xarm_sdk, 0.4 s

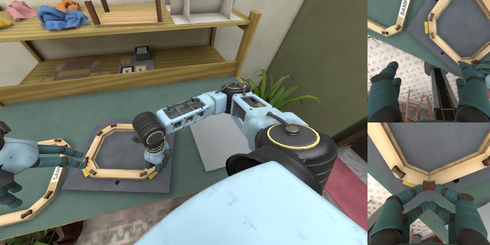R 320 -98 935, 0 0 -100, 46 -89 0, 19, tips 18 -17 131, 19 18 131, -19 6 127, -19 -5 127. L 385 147 1103, 0 0 -100, 0 -100 0, 112, tips 19 66 131, 19 -66 131, -19 -66 131, -19 66 131. Base. Head -39 52. Camera 113 -47 1428, 48 -39 -79, -62 -78 0
right.set_servo_cartesian([320.5, -98.4, 935.3, 180.0, -0.3, 27.3])
right.set_gripper_position(144)
right.move_thumb(18.3, -16.7, 130.7)
right.move_index(18.6, 18.5, 131.0)
right.move_middle(-18.6, 5.8, 127.1)
right.move_ring(-18.6, -5.5, 127.2)
left.set_servo_cartesian([384.5, 146.6, 1102.9, 180.0, 0.1, 0.0])
left.set_gripper_position(850)
left.move_thumb(18.6, 66.1, 131.0)
left.move_index(18.6, -66.1, 131.1)
left.move_middle(-18.6, -66.1, 131.1)
left.move_ring(-18.6, 66.1, 131.0)
base.move(0.0, 0.0, 0.0)
head.move(-38.6, 51.7)

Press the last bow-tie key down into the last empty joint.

right.set_servo_cartesian([319.7, -99.6, 931.5, 179.4, 0.0, 26.8])
right.set_gripper_position(30)
right.move_thumb(18.3, -2.4, 125.5)
right.move_index(18.6, -6.3, 120.0)
right.move_middle(-18.6, -4.8, 121.3)
right.move_ring(-18.6, 4.4, 121.3)
left.set_servo_cartesian([384.5, 146.5, 1102.9, 180.1, 0.1, 0.0])
base.move(0.0, 0.1, 0.0)
